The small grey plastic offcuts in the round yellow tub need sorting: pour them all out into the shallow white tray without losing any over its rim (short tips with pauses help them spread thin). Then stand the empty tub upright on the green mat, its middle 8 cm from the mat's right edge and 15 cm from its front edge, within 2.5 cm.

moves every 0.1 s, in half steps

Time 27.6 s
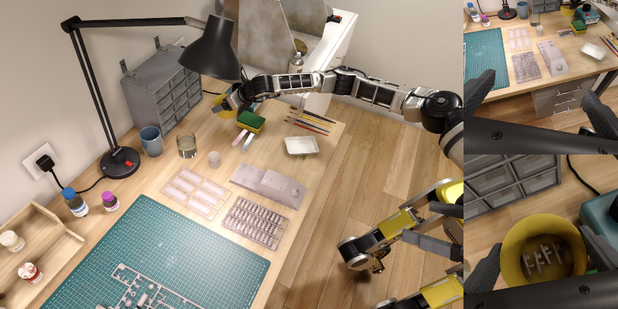C550 R496681463445569547566500575092e594653456 L585627316439550561577521560110e633646229

R596496455499522498500
R594504451493522495500
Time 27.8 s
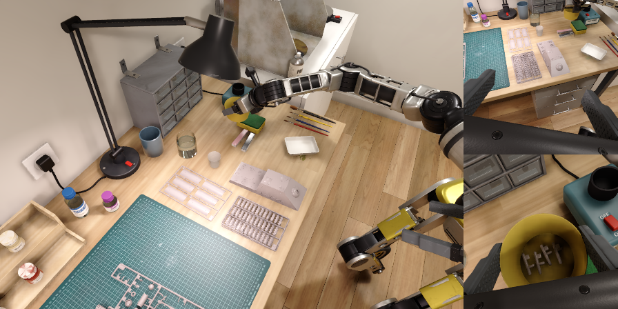C550 R506681458449570551571501570092e598652460 L585627316439550561577521560110e633646229

R589504454484520493500
R574506461476516490500
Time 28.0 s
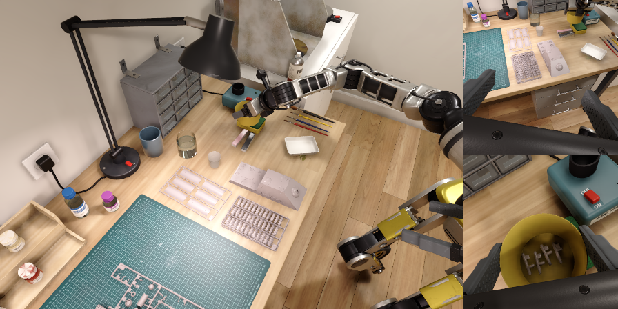C550 R515681453455574550576503565092e601650462 L585627316439550561577521560110e633646229

R561506466471514489500
R553508468467512486500
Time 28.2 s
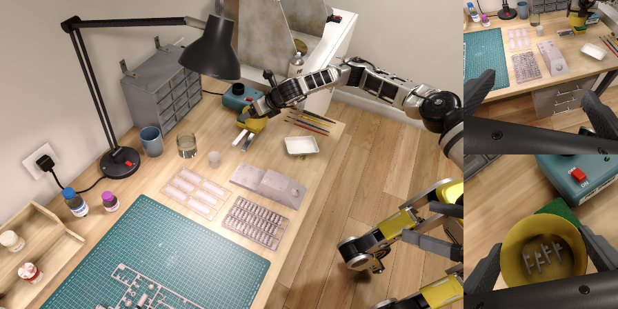C550 R521682449460581543579507560092e603649464 L585627316439550561577521560110e633646229

R550506470465510487500
R548504471465510490500
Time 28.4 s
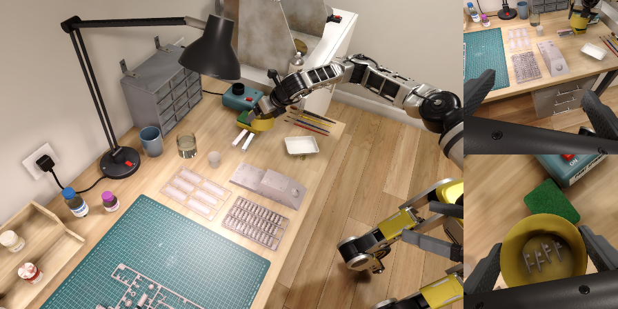C550 R527682446465587534582511556092e605647465 L585627316439550561577521560110e633646229

R548504471465510490500
R547504469465510490500
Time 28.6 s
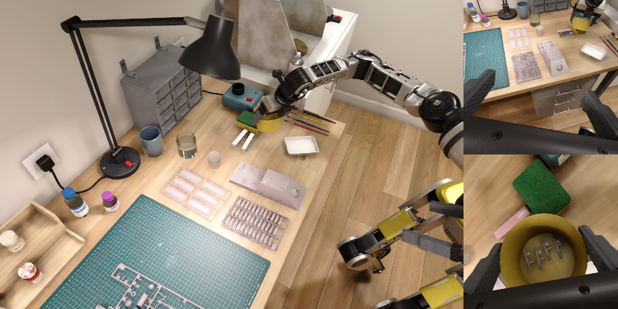C550 R531683444468591526584514553092e608644467 L585627316439550561577521560110e633646229

R547502469466510492500
R549502468466510492500
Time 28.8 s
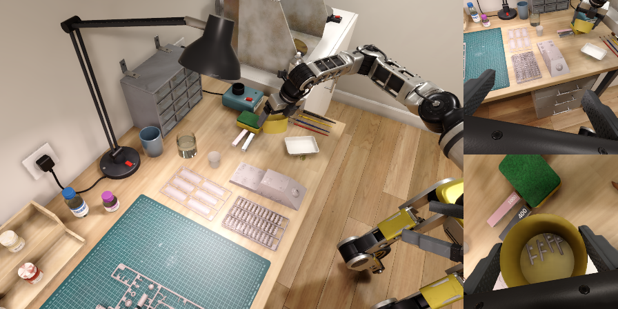C550 R537683440472595512587519546092e612641469 L585627316439550561577521560110e633646229

R549502468464510493500
R547504469465510495500
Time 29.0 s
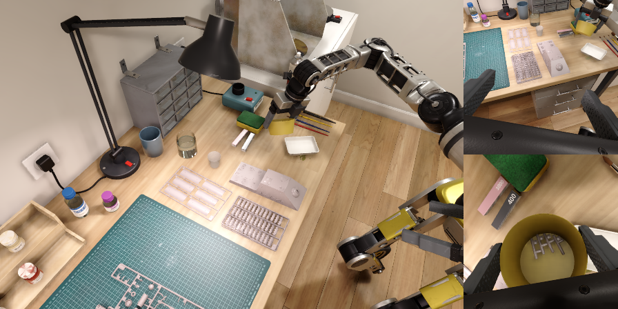C550 R541683437474597504588522541092e617636471 L585627316439550561577521560110e633646229

R547506469465510495500
R547508469465510495500e548456507
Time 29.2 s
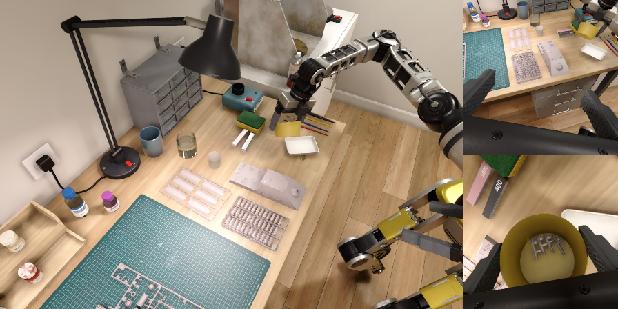C550 R547684433476597489591526533092e622630472 L585627316439550561577521560110e633646229

R545510470465510495500e550464507
R544512468463510496500
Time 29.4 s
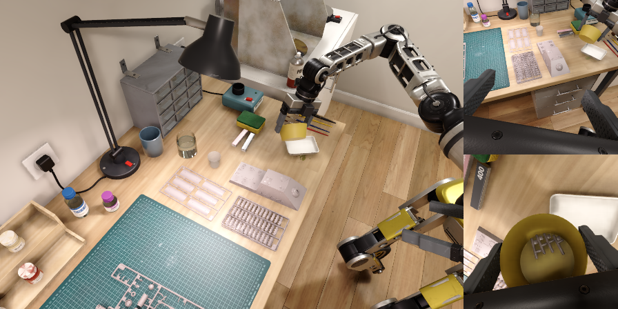C550 R552685429477595478592529526092e628626473 L585627316439550561577521560110e633646229

R542516469464510497500
R542522472469510499500
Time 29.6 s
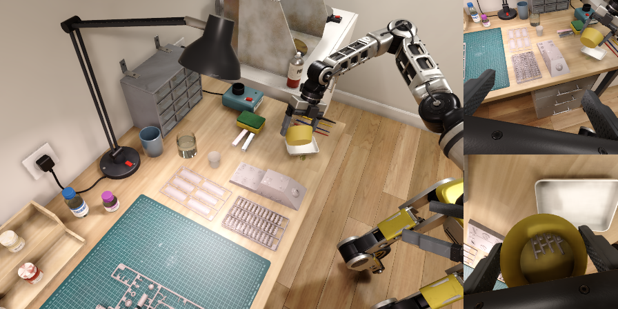C550 R556687426476591466593531518092e633622473 L585627316439550561577521560110e633646229

R541526475474508499500
R532524480484504500500
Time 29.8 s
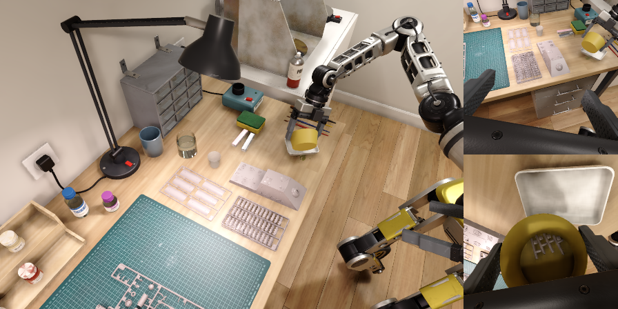C550 R561690424476588459594532513092e636620473 L585627316439550561577521560110e633646229

R521518488493502499500
R510510494497500499500
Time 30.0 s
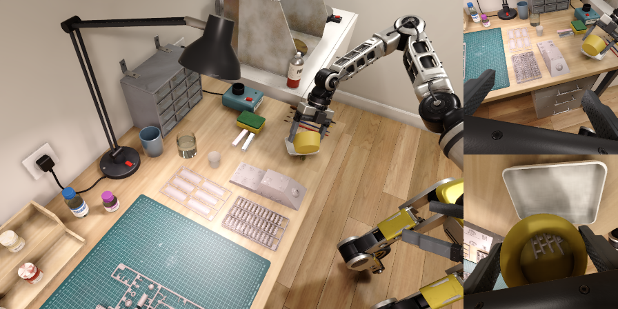C550 R562691422475587458594532512092e638619473 L585627316439550561577521560110e633646229

hold
hold
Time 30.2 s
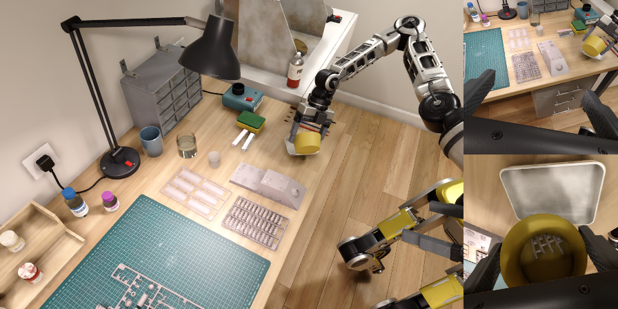C550 R562692422475587458594532512092e638619473 L585627316439550561577521560110e633646229

hold
R500500500495500498500
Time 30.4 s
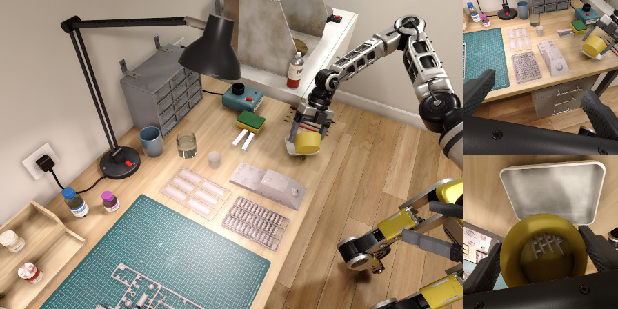C550 R562692422476587457594532512092e638619473 L585627316439550561577521560110e633646229

R501500502487500501500
R501500502479500500500
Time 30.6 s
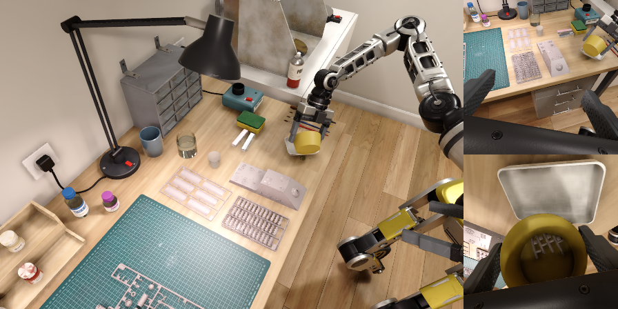C550 R563692422476585454594532510092e639620473 L585627316439550561577521560110e633646229

R500500504472500500500
R499500503469500499500
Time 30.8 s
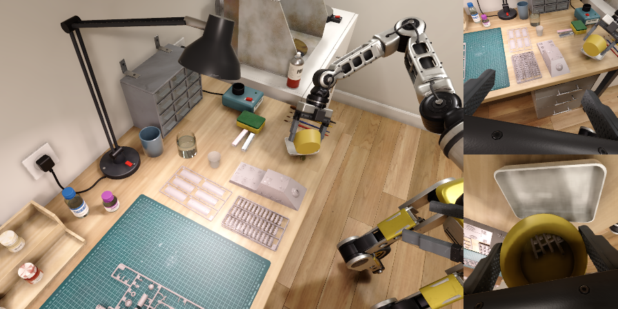C550 R563692423476579443594533506092e640621473 L585627316439550561577521560110e633646229

R500500504470500501500
R500500504470500501500
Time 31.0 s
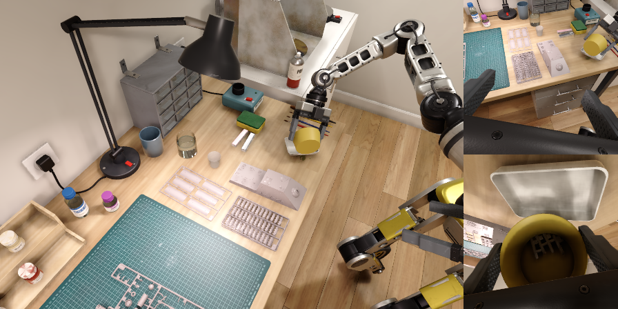C550 R563692423476572435594534502092e640623474 L585627316439550561577521560110e633646229

R499498503472500500500
R498498501478500501500
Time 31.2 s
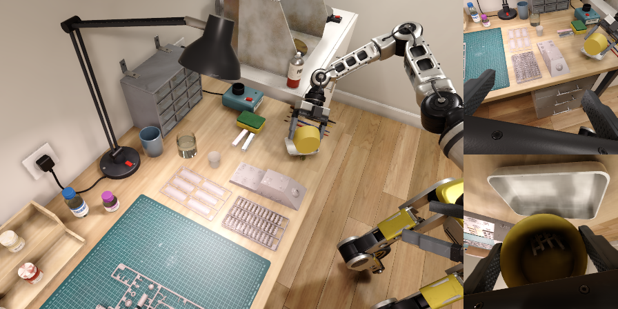C550 R562691424476565428594534499092e640625474 L585627316439550561577521560110e633646229

R498498501485500502500
R501500502493500499500
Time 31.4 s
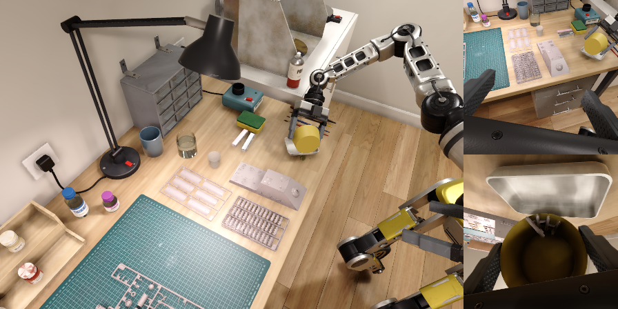C550 R562691424475562425594535497092e640626474 L585627316439550561577521560110e633646229

R500500500497500499500
R500500500496500500500
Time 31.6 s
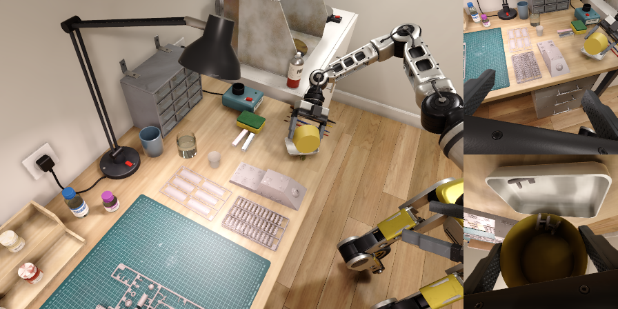C550 R562691424475561425594534497092e640626474 L585627316439550561577521560110e633646229

R500498500493500499500
R501498502488500500500
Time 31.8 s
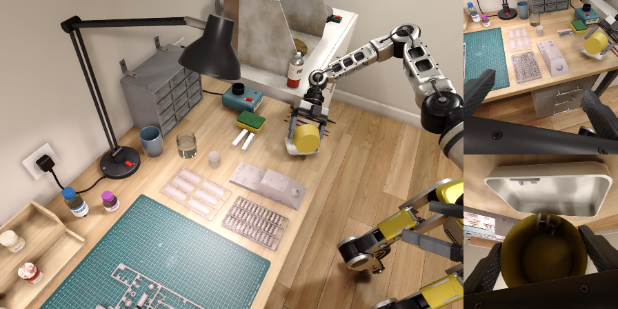C550 R562691424475558423594534496092e640627474 L585627316439550561577521560110e633646229

R501498502484498500500
R500500500481500499500
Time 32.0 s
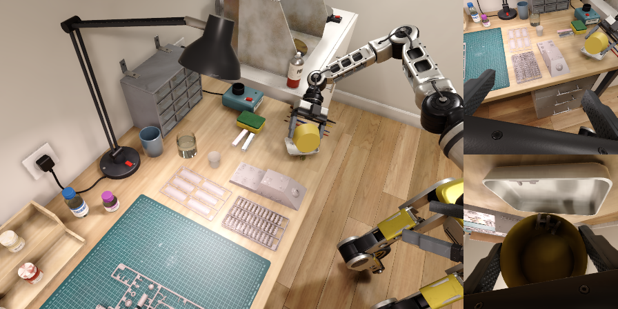C550 R562691424476553419594534494092e640628474 L585627316439550561577521560110e633646229

R500500500481500499500
R501498502482500501500
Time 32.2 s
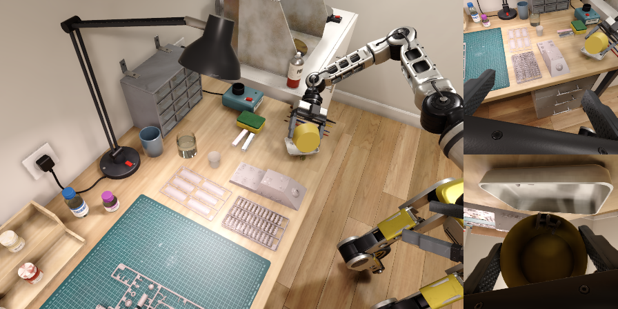C550 R563691424476547415594533491092e639629474 L585627316439550561577521560110e633646229

R499496503484500500500
R499498503488500500500
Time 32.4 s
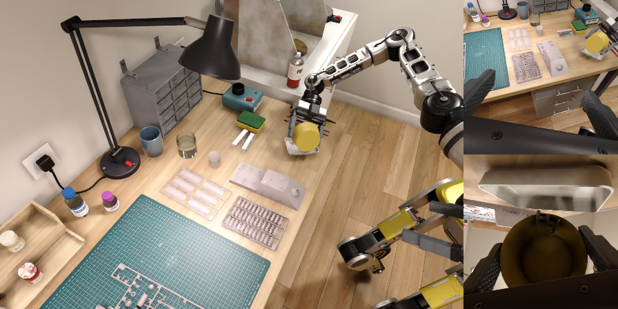C550 R562691424476542413594532489092e638630475 L585627316439550561577521560110e633646229

R500498500491500500500
hold
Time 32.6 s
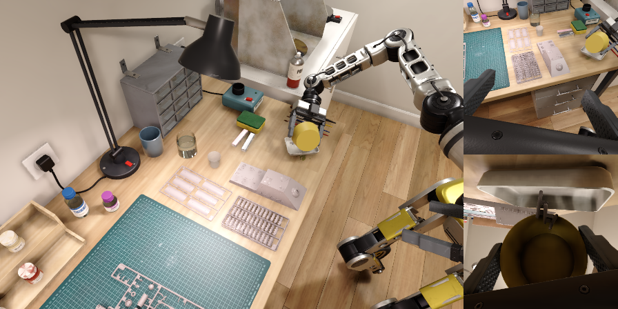C550 R562690424475540412594532488092e637630475 L585627316439550561577521560110e633646229

R500500500
hold
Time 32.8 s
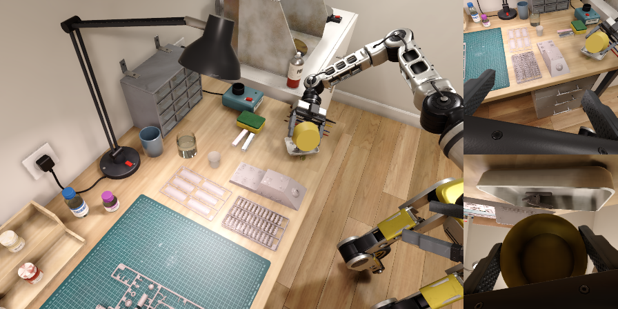C550 R562690424475540412594533488092e637631475 L585627316439550561577521560110e633646229

hold
hold
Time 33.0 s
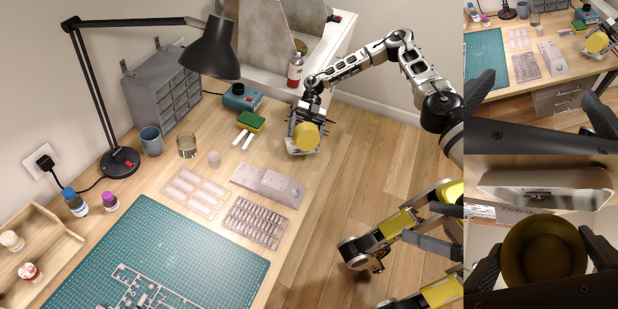C550 R562690424475540412594533488092e637631475 L585627316439550561577521560110e633646229

hold
hold
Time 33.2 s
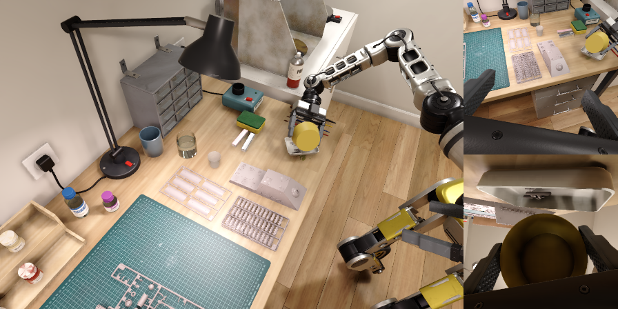C550 R562690424475540412594533489092e637631475 L585627316439550561577521560110e633646229

R499484498
R494468494504498503500
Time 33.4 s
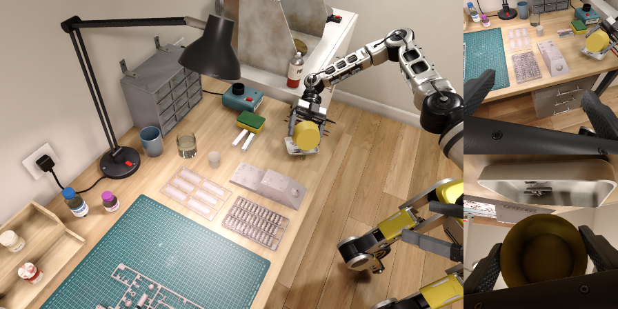C550 R562688424475540412594533489092e638630475 L585627316439550561577521560110e633646229

R486452483510492510500e512498500
R477444472519488517500
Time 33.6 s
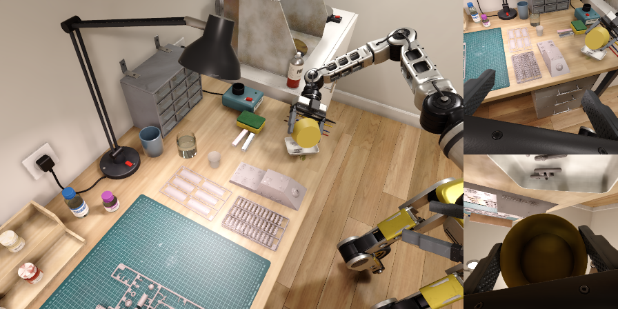C550 R560683422477543413592538494092e639630475 L585627316439550561577521560110e633646229

R468450460523486521500
R465466453524484523500
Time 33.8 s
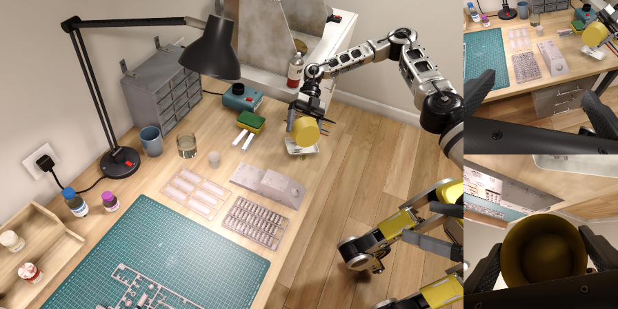C550 R557678417478550416589545503092e638630475 L585627316439550561577521560110e633646229

R459482447524484523500
R458492446524484523500
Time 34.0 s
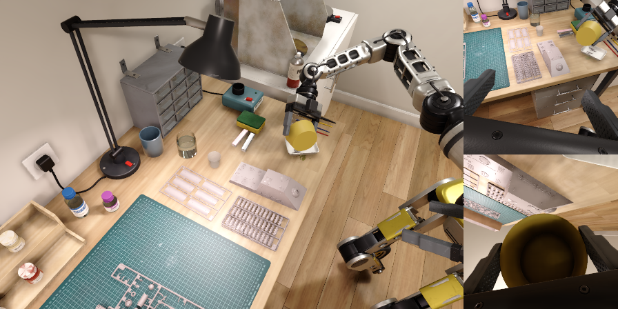C550 R552676412478555420585552513092e634631474 L585627316439550561577521560110e633646229

R457498444526484522500
R455502445527486524500
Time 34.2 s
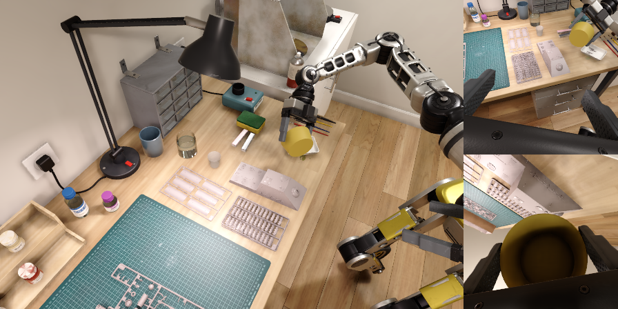C550 R548676406478562424579557523092e628633474 L585627316439550561577521560110e633646229

R455504445525486525500
R455504445525484525500
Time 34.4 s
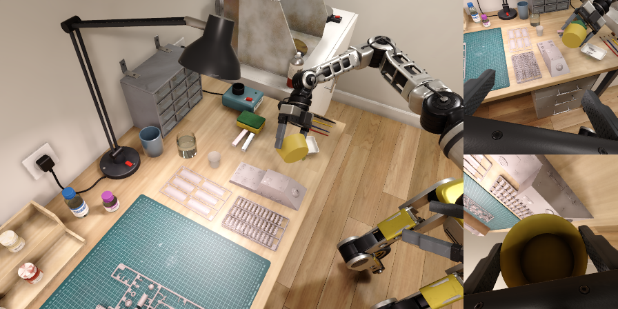C550 R543677400477566429572561533092e621635472 L585627316439550561577521560110e633646229

R453504446524484523500
R453504446526486522500
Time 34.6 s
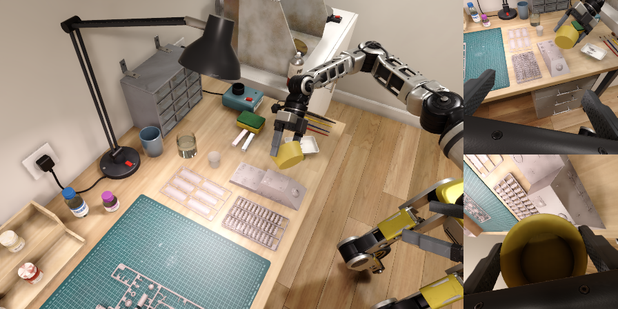C550 R538677394475571434565563543092e614638470 L585627316439550561577521560110e633646229

R456504447527486524500
R454504448527484524500
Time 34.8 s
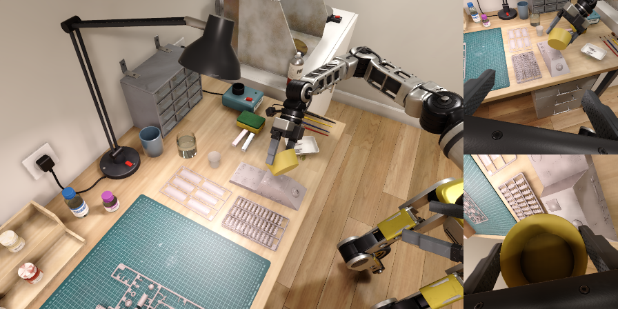C550 R534678389473574439559563551092e607641466 L585627316439550561577521560110e633646229

R453504446525484525500
R453504446525484525500e436506456
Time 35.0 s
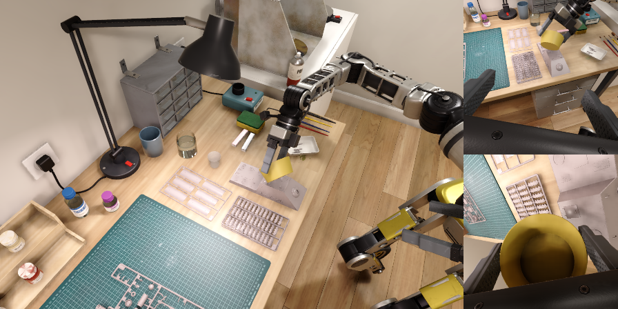C550 R528678382469578445547562562092e599643462 L585627316439550561577521560110e633646229

R453504446527484524500e439504452
R453502446527484524500
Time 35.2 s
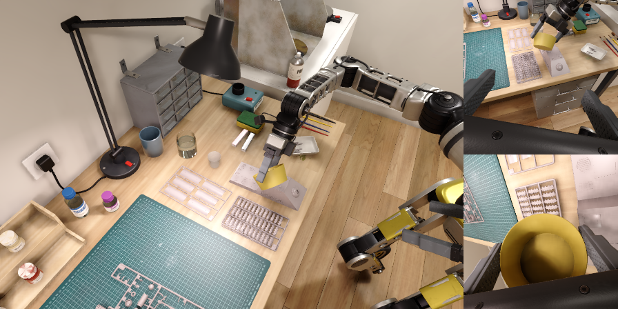C550 R523679376466580451538559571092e592644457 L585627316439550561577521560110e633646229

R455504445524484523500
R454504448524486523500
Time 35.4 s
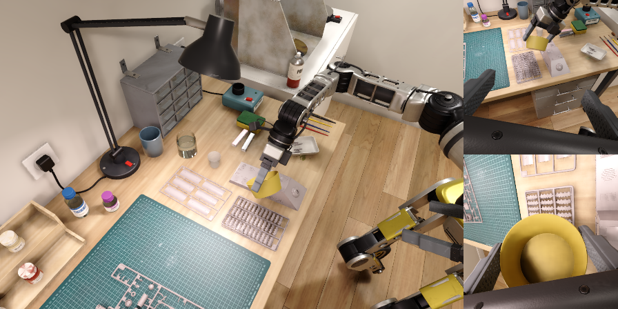C550 R518679371462582457528555579092e586644451 L585627316439550561577521560110e633646229

R453502446527486524500
R453502446527484524500
